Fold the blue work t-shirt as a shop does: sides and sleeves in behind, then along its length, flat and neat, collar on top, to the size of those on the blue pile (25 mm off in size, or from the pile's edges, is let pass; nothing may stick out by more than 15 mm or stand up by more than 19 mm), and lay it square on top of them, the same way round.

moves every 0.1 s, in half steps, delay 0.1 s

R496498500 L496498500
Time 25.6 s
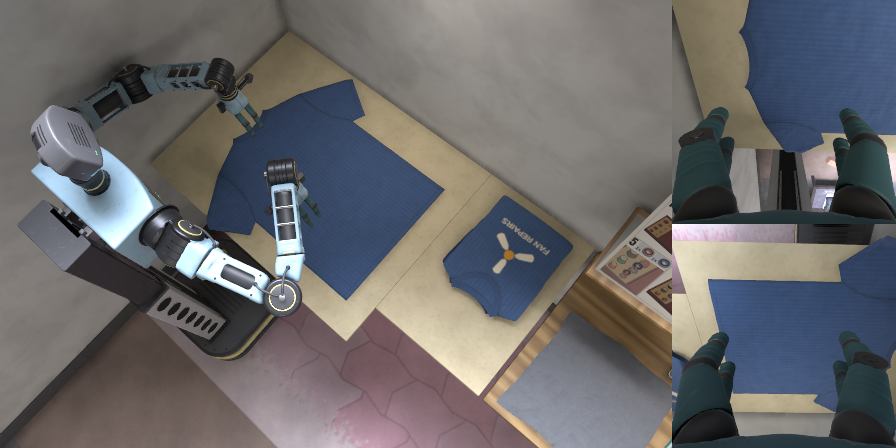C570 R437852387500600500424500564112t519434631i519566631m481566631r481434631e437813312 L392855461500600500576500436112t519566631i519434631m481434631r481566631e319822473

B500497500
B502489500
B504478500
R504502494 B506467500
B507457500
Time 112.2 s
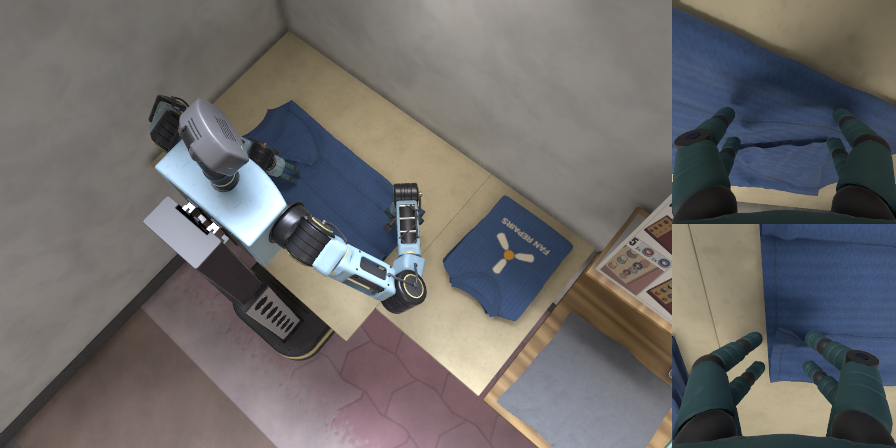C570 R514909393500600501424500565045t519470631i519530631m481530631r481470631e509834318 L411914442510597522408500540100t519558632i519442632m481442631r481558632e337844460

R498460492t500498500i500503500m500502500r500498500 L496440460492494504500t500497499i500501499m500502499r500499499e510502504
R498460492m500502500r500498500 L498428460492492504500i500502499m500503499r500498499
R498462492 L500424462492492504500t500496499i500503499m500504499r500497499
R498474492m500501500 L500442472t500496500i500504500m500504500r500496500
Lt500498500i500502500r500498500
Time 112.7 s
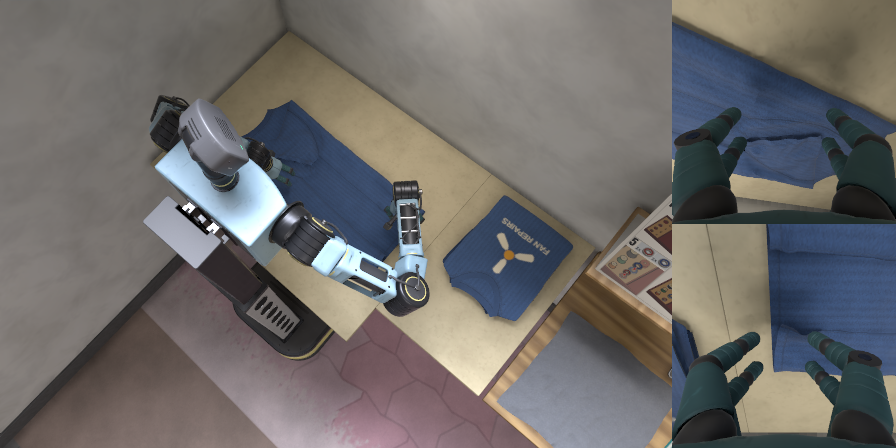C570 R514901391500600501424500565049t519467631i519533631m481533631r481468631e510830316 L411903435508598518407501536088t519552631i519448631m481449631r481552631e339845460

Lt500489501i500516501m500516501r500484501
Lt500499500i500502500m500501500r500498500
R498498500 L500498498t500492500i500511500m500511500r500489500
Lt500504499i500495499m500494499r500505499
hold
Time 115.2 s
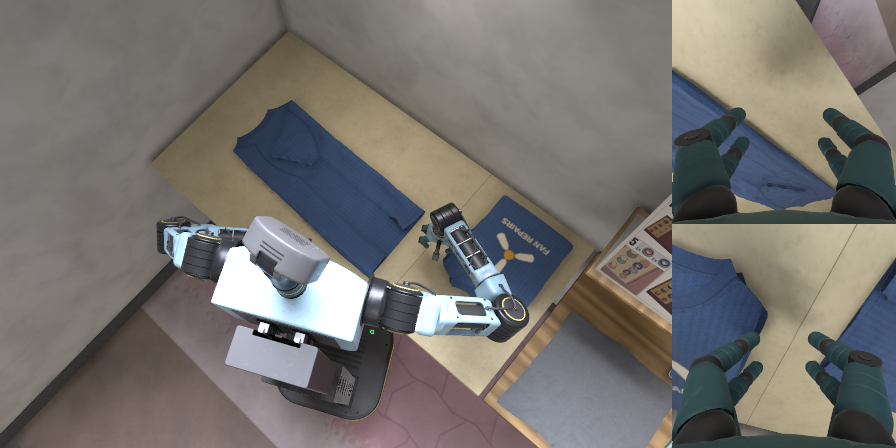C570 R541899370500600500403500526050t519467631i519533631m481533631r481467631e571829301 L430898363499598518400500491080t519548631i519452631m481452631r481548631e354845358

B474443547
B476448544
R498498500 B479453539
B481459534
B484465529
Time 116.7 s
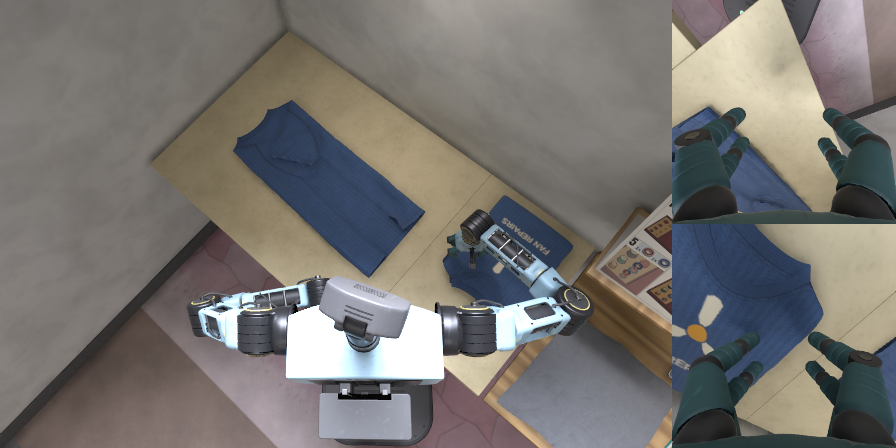C570 R560899364500600500400500501050t519467631i519533631m481533631r481467631e605829304 L453898331494598517406500467080t519548631i519452631m481452631r481548631e381845307

hold
hold
R492500506 L504500502502498500500t500499500i500501500m500501500r500499500
R486500512502498500500t500499500 L508502506
R480500518504496502500 L514504512504496502500t500494500i500510500m500510500r500490500
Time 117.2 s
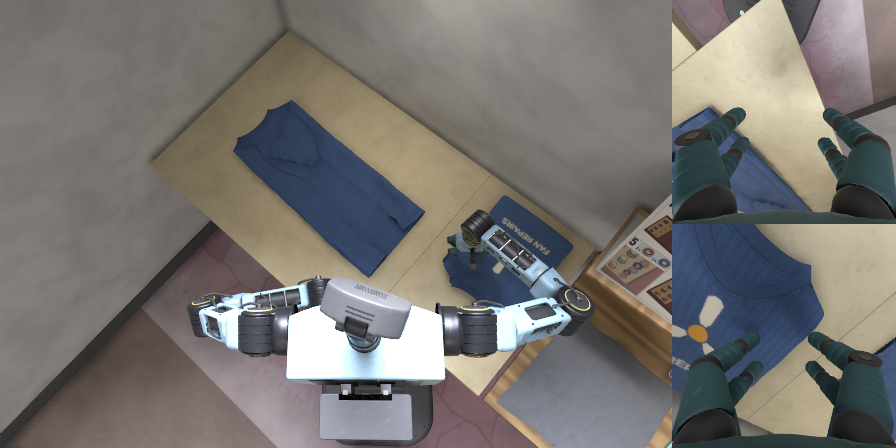C570 R560899365500600500400500501050t519467631i519533631m481533631r481467631e605829304 L453898330494598517406500467080t519548631i519452631m481452631r481548631e382845307

R476502524506494502500 L516504516506494504500t500497500i500502500m500502500r500498500
R474502528508492504500 L520506518508492504500t500491500i500513500m500513500r500487500
R470504530510490504500m500501500r500499500 L522506520510492506500t499500500i500499500m500499500r500501500
R468502532512488506500 L524508520510492506500t500501500i500498500r500502500
R466504534514486506500 L524506522512490506500t500502500i500496500m500496500r500504500
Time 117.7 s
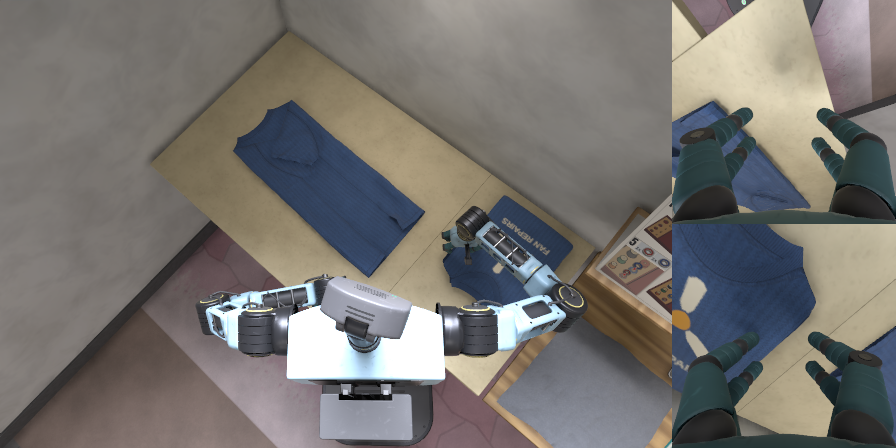C570 R556900369498600504400498497051t519467631i519533631m481533631r481467631e602833307 L457899334491598520407500463064t519541631i519461631m481461631r481539631e387849309

R464504536516484508500 L526508522514488506500
R462504536516482508500i500501500 L528508526514488506500t500499500i500502500m500501500r500498500
R462504540518480510500 L530508526516488508500t500495500i500508500m500507500r500492500
R462504540520478510500 L530508526516486508500t500499500i500501500m500501500r500499500
R460506542522478510500 L530510526516486508500t500494500i500508500m500508500r500492500
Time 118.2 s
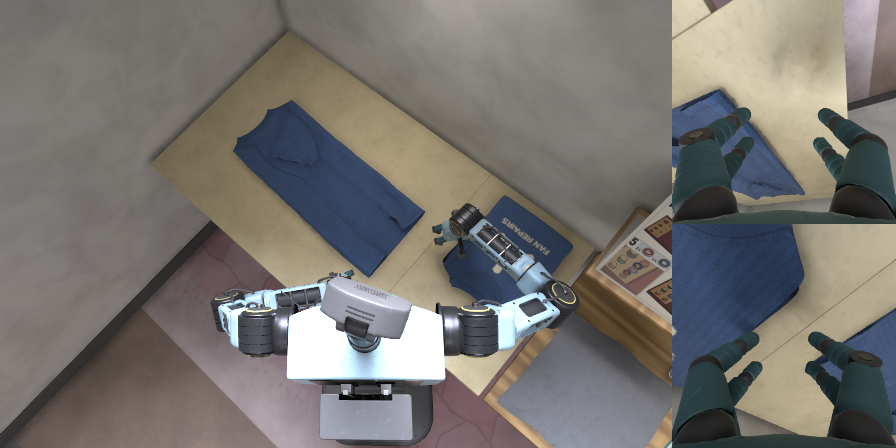C570 R549901377492599513401494486051t519467631i519533631m481533631r481467631e599836310 L462901339485595528410499456068t518542631i519459631m481458631r481541631e395854311

R460506542524476510500t500499500m500501500r500499500 L530510528518486508500t500500499i500498500m500499500r500502500
R458508542524476512500 L530510528518484508500t500500499
R458508542526474512500 L530510528518484508500t500501500i500498500m500498500r500502500
R460508542526474512500 L532512528518484508500i500499500r500501500
R460508542526472512500i500501500 L532512528518484510500t500498501i500502500m500501500r500498500
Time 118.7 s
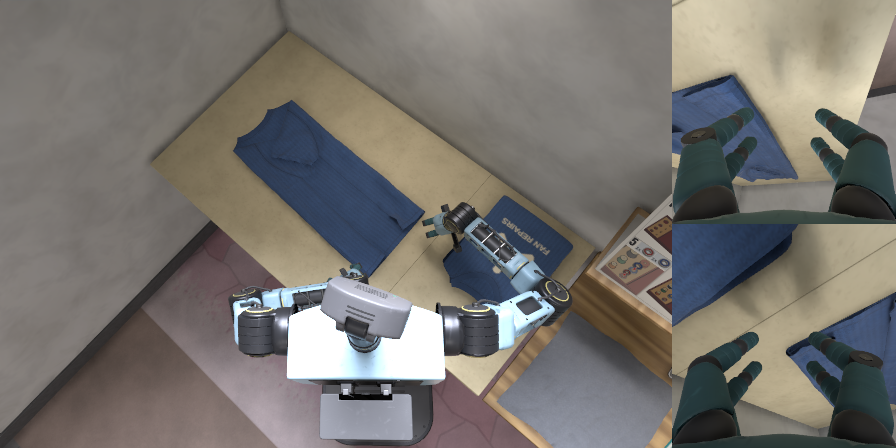C570 R541903386482595525405490469052t519466631i519534631m481534631r481466631e596839312 L468903345476590536415499447064t519540630i519460631m481460631r481540631e406858314

R462508540526472512500 L530512528518484508500i500501500r500499500
R462508540526472514500 L530512526518486508500t500499500
R464510538526474514500 L528512524518486508500t500495499i500508499m500509499r500492499
R464510536526474512500m500501500r500499500 L526514524518486508500t500499500i500501500m500501500r500499500
R466512534526474512500 L526514522516486508500t500492500i500511499m500511499r500489499
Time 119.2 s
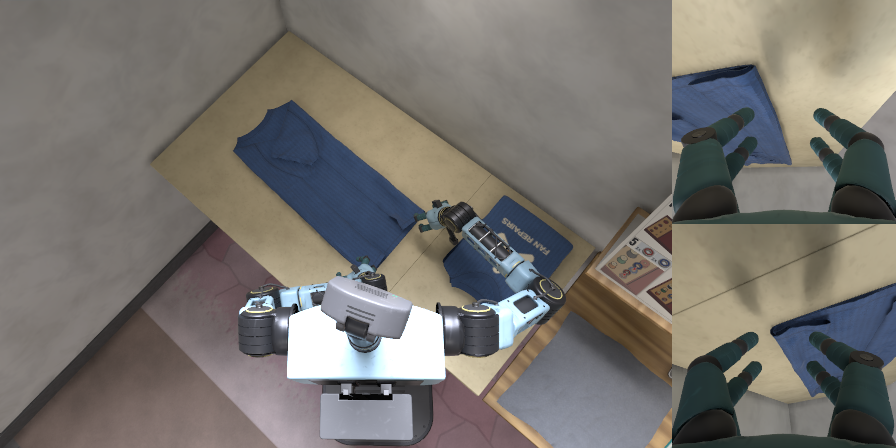C570 R533904395468588536414489450053t519466631i519534631m481534631r481466631e593841313 L474906351466583544421501438060t519538631i519462631m481462631r481538631e417860316

R468512534524476512500 L524514522516486508500t500500501i500499500m500499500r500501500
R470512532524476512500 L522514520514488506500
R472516528522478510500t500499500i500501500 L520516518514488506500t500502500i500497500m500497500r500503500
R474522524520480508500 L518518516512490506500
R478530520516484506500 L516518514512492504500
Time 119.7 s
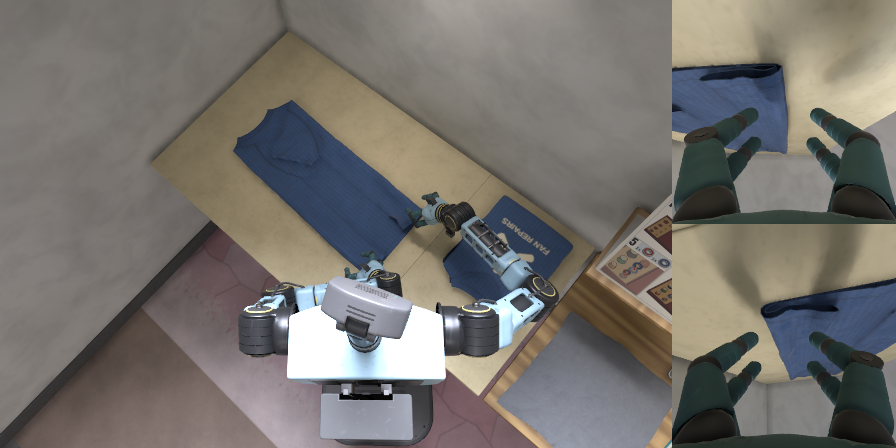C570 R527907402454578543425492435053t519466631i519534631m481535631r481465631e590844315 L479909356457577548428503431054t519535632i519465631m481465631r481535631e427861317

R486524514512490506500 L510514510
R492514508
hold
L498500498500500500500
hold
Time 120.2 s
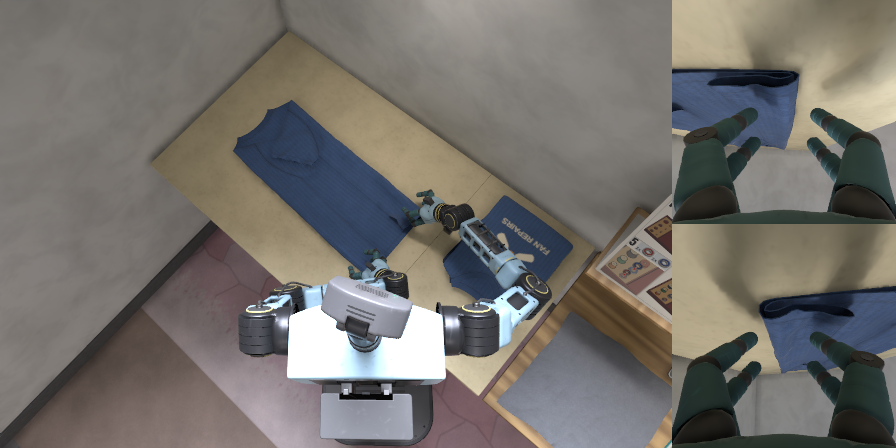C570 R524911405448573545430495429054t519465631i519535631m481535631r481465631e587846317 L481911358454573551430505429054t519535631i519465631m481465631r481535631e431861317

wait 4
R496498496 L498500498
R496498496500498498500
hold
hold
R498498500500500500500
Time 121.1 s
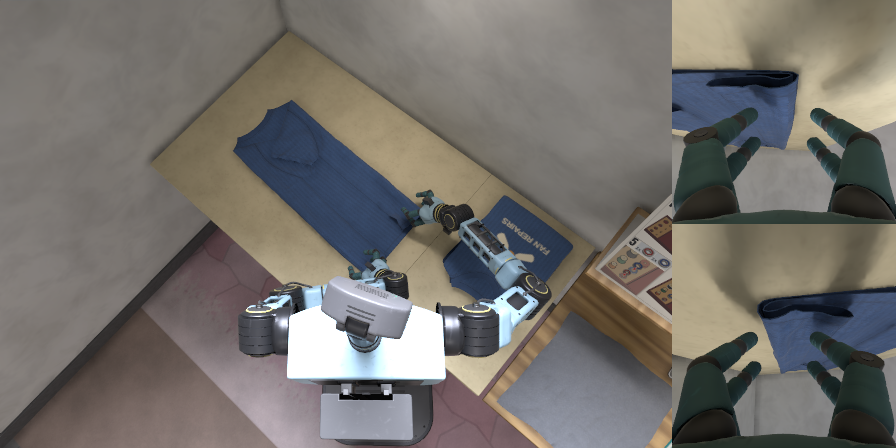C570 R524911405449573545430495428054t519465631i519535631m481535631r481465631e587846317 L481911358454573550430505429054t519535631i519465631m481465631r481535631e431861317

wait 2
R498502500 L498504500
R496508500 L496508502
R496514502 L496514504
R496516504 L496518504
R496518506 L496520506
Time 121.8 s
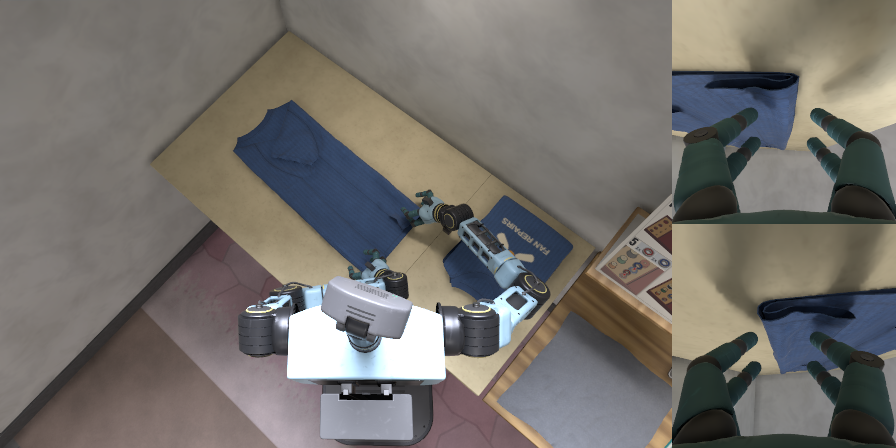C570 R524912405449573545430495428054t519465631i519535631m481535631r481465631e586846317 L481912358454573550430505429054t519535631i519465631m481465631r481535631e431861317

R496520506 L496520506
R496520506 L496520506
R496520504 L498520504
R496518504 L498518504
R496514504 L498516502
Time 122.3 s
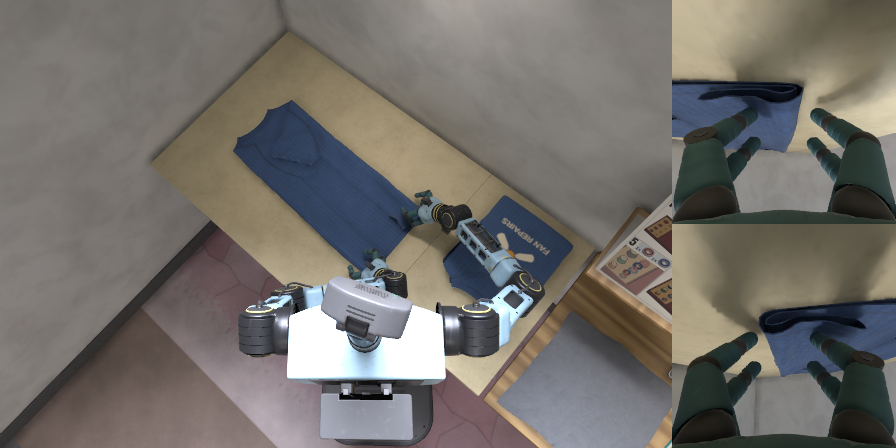C570 R523916407448573545430495428054t519465631i519535631m481535631r481465631e583847319 L480916359454573550430505429054t519535631i519465631m481465631r481535631e432861316

R498510502
L498506500
hold
hold
Lt501500500
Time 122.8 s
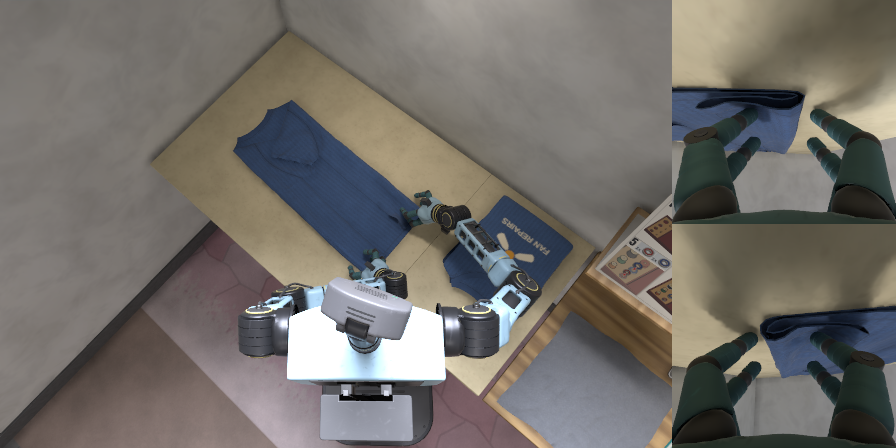C570 R523918407449573545430495428054t518465631i519535631m481535631r481465631e582848319 L480918360454573550430505429054t518535631i519465631m481465631r481535631e433861316

hold
Rt500501500i500499500m500499500r500501500 Lt501499500i500501500m500501500r500499500
Rt500505499i500492499m500492499r500508499 Lt501494499i500509499m500509499r500491499
R496502498t500512498i500482497m500482497r500518497 L498504502t501487498i500520496m500520496r500480496
R494502496t500522494i500467490m500468490r500532490 L500504504t501476494i500534489m500534489r500466489
Rt500525493i500465487m500466487r500534487 Lt501472492i500537485m500536485r500464485
R496500494t500494502i500509502m500510502r500490502 L502502502t500505502i500490503m500489503r500511503
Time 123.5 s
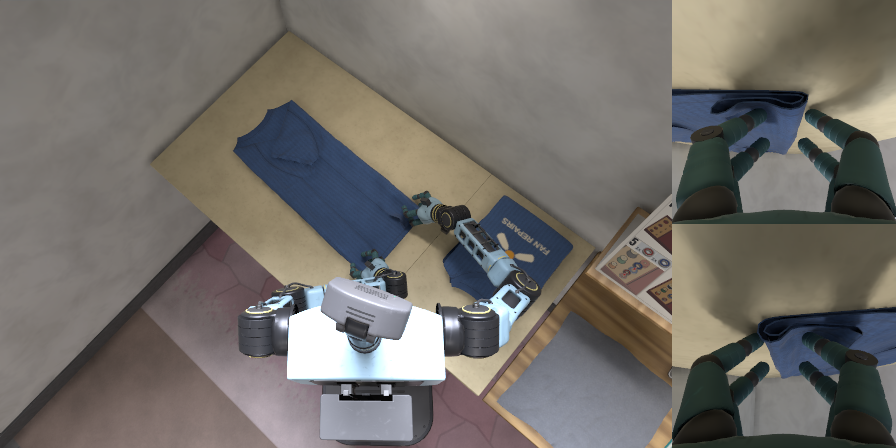C570 R523918407449573545430495428030t518476629i519521629m481520629r481480628e581848319 L480918360454573550430505429029t518525629i519480628m481481628r481519628e433861317

R496498494t500486505i500522507m500519507r500481507 L502498500t500515506i500476508m500479508r500521508
Rt500481506i500530508m500521507r500479507 L502498500t500519506i500470508m500479507r500521507
R496500494t501492503i500520505m500509503r500491503 Lt500513504i500479505m500491503r500509503
R494502496i500513502 L498504502t500510503i500487502
R494502496t501502500i500500501m500498500r500502500 L498504504t501502501i500499500m500502500r500498500
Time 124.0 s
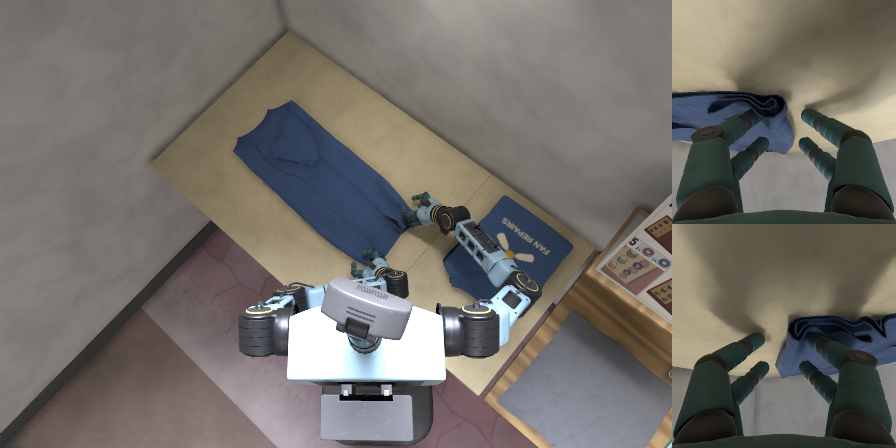C570 R522918407449573545430495428044t518472631i519531632m481526631r481474631e582848319 L481918361454573550430505429041t518526631i519469632m481474631r481526631e434861317

Rt500504499i500495499r500502500 L498506504t501498500i500505499m500502500r500498500
R494504496t500506499i500488499m500496500r500504500 L498506504t501495499i500512499m500503500r500497500
R494502494t500505499i500494498m500495499r500505499 Lt501493498i500506498m500506499r500495499
R494502496t500513496i500481494m500481494r500519494 L500504504t501484495i500518495m500519494r500481494
R496502496t500522491i500468486m500468485r500532485 L500504504t501475491i500531487m500532485r500468485
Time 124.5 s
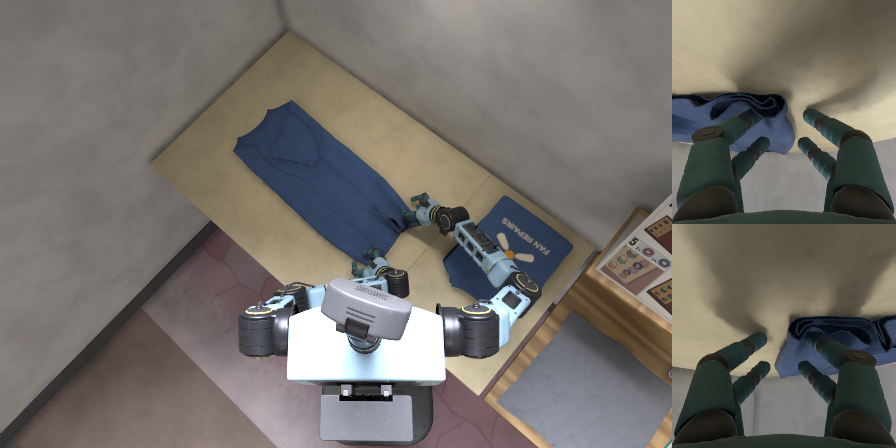C570 R522918406449573545430495428037t518476631i519529632m481523631r481477631e582848319 L481918361454573550430505429039t518526631i519472632m481477631r481523631e434860317

R496500496t500524490i500464484m500466482r500534482 L502504504t500474489i500535484m500534481r500466481
R496498494t500522490i500468483m500470482r500530482 Lt500478490i500533482m500530481r500470481
Rt500512496i500483492m500481490r500519490 L502498500t500488496i500518492m500520490r500480490
R494498494t500510497i500485494m500483492r500517492 L502498500t500492498i500513495m500515494r500485494
Rt500513495i500480490m500478488r500521488 Lt500489496i500516493m500518491r500482491
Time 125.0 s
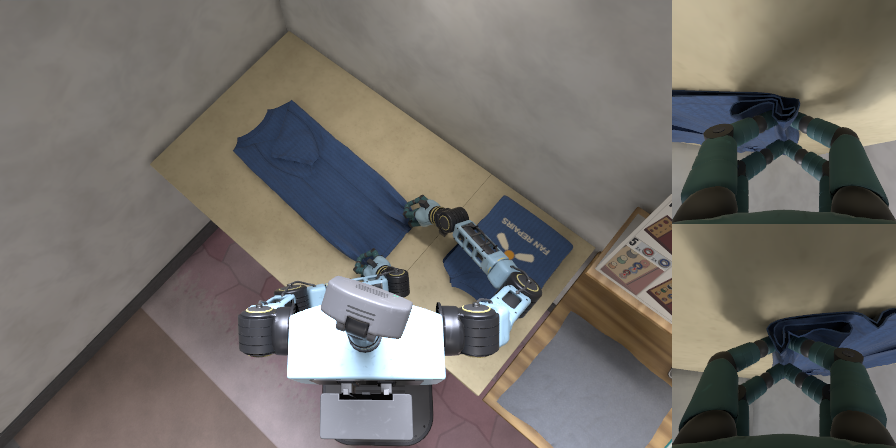C570 R521918406449573545430495428002t518492626i519509626m481505626r481495626e582848318 L482919362454573550430505429001t519507626i519490626m481495625r481505625e435860317

R494500496t500514493i500478488m500477486r500523486 L502500502i500517492m500519490
Rt501518491i500474485m500473482r500527482 L502500502t500487494i500519490m500521487r500479488
R494500496i500473484m500472481r500528481 L502500502t500486494i500521489m500523486r500478487
R494500494t500521488i500471480m500470477r500531477 L500500502t500483491i500526485m500527482r500473482
Rt500523486i500468477m500467474r500533474 L500500502t500478487i500532478m500532475r500468475
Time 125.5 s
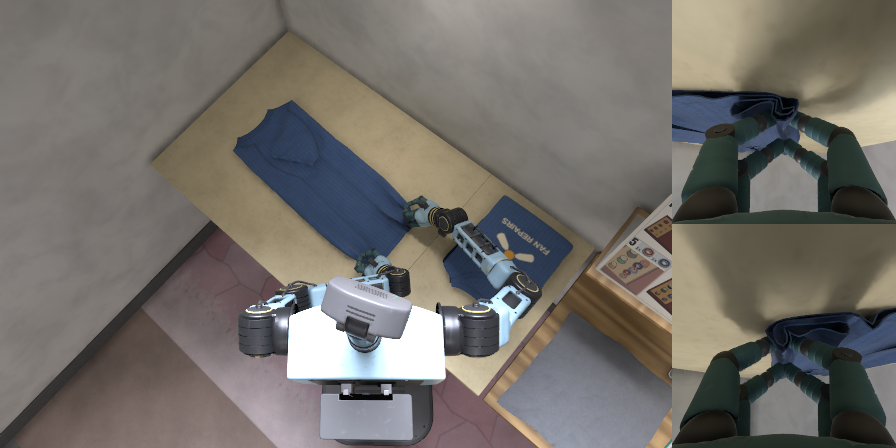C570 R521918405449573545430495428002t518492627i519510627m481505627r481495627e582849318 L483919363454573550430505429001t519507627i519489627m481495627r481505627e436860317

R496500494i500467476m500467473r500534473 L500500502t500477486i500534476m500534473r500466473
R496500496 L500500502m500534472
R496500496 L500500502t500477485r500466472
R496500496 L502500502
R494500494 Li500534475
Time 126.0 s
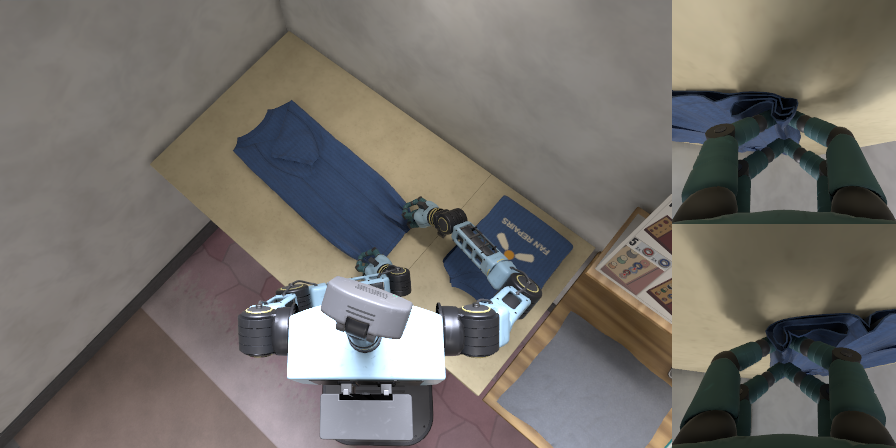C570 R520918404449573545430495428002t518492627i519510627m481505627r481495627e582849318 L483918363454573550430505429001t519506627i519489627m481495627r481505627e436860318

Rm500466472
L500500500
Rr500534472
hold
hold
Le500488524
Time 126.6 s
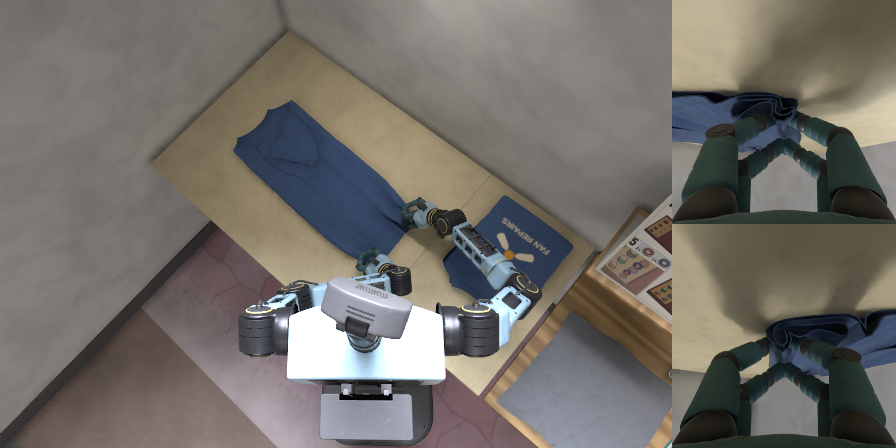C570 R520918404449573545430495428002t518492627i519510627m481505627r481495627e582849317 L484918364454573550430505429001t519506627i519489627m481495627r481505627e437860318

L500500498e501470558
Le503450586
Le511434598
Le523422598
Le535412592
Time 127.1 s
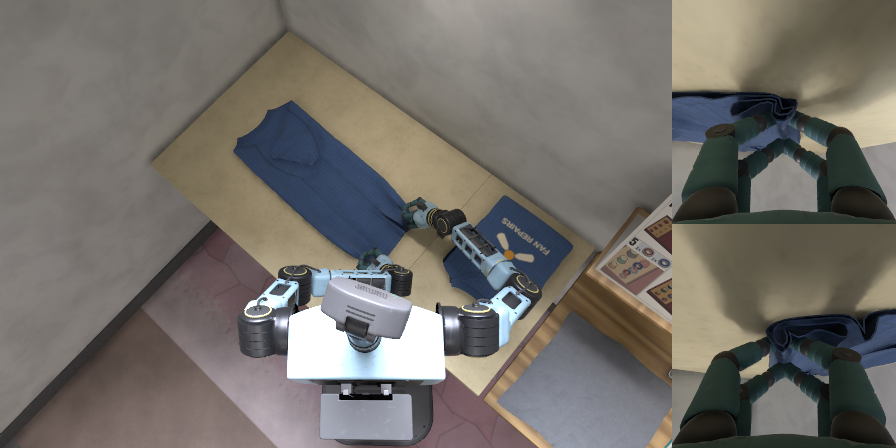C570 R520918404449573545430495428002t518492627i519510627m481505627r481495627e582849317 L484919363455573551430506429001t519506627i519489627m481495627r481505627e437854328

Le547406582
L494500500e559400569
R500496500 L492498500e559408553
R502488502 L490490498
R504482504 L490482494
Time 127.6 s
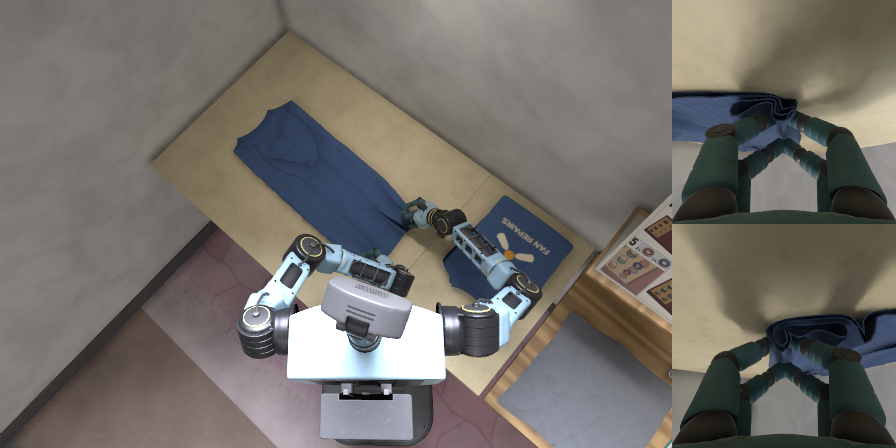C570 R520918404449573545430495428002t518492627i519510627m481505627r481495627e582849317 L484918363455573551429506429001t519506627i519489627m481495627r481505627e446837343

R504476504500500498500 L492476492e492484512
R504472502 L492474490496498500500e484494508
R506472502 L494474490
R506472502500500498500 L496474490
R508472502500500496500 L496472490498500498500
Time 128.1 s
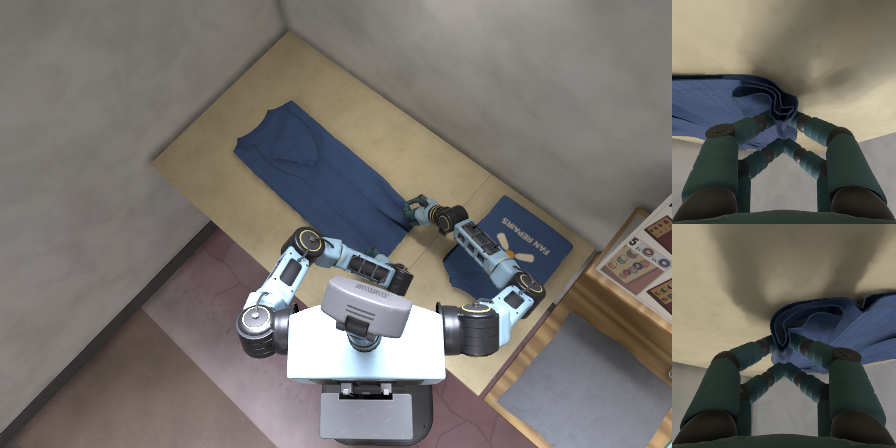C570 R521914405449574545430495428002t518492627i519510627m481505627r481495627e584847317 L483914362454574550430505429001t519506627i519489627m481495627r481505627e446832347

R508472502498500496500 L498472490496500498500
R508470502498500496500 L498472490496500498500
R508470500498500496500 L498472490496500498500
R506470498498500496500 L500472490e494480512
R508470496498500496500 L502470488496500496500e496476514
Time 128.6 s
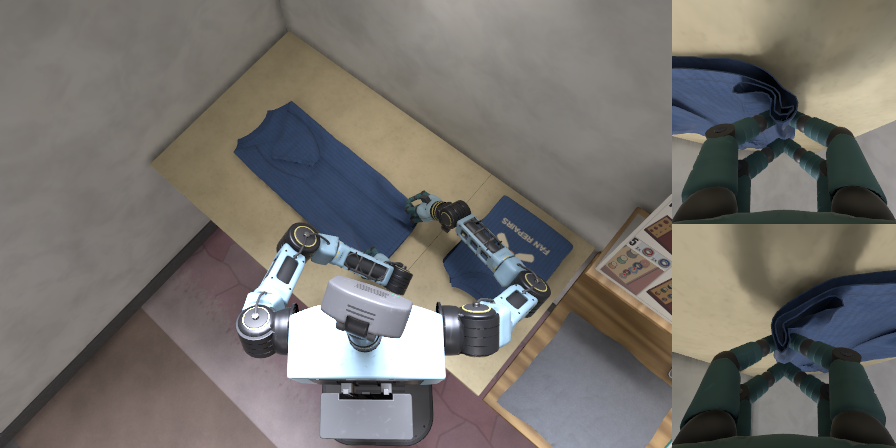C570 R523909406451575544430496429002t518492627i519510627m481505627r481495627e586845318 L482909361455576548430504429001t519506627i519489627m481495627r481505627e443829349

R508470496496500496500 L502470490496500496500e494474514
R510470496496498494500 L502470488494500496500
R512468496494498492500 L504470488494500494500
R514468494494498490500 L506468486492500494500
R514466490492500490500 L508468486492500492500
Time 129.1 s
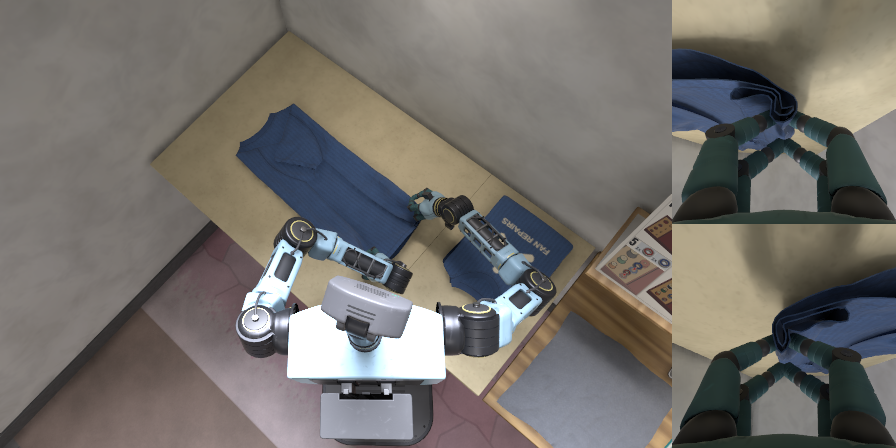C570 R525903405454578541431497428002t518492627i519510627m481505627r481495627e589843318 L483903358458579545430504429001t519506627i519489627m481495627r481505627e442825351

R516466490492500490500 L510466484490500492500
R518466488490500490500 L514466482488500490500
R518466488490500488500 L514468482488500490500
R520466488488500486500 L516468482488500488500
R520466488488500486500 L514468482488500488500
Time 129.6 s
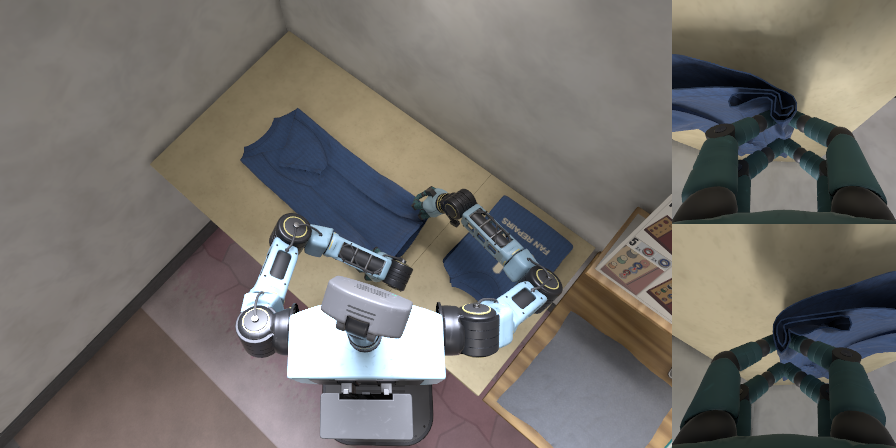C570 R529897403459584536430497428002t518492627i519510627m481505627r481495627e592839319 L486897355463584539430503428001t519506627i519489627m481495627r481505627e439822353

R520468486488498486500 L514468484488500488500
R520468486488500486500 L516468484488500488500
R518468484490500486500 L516470484488500488500
R518470486490500486500 L516472484488500488500
R516472486490498488500 L514472484488500488500
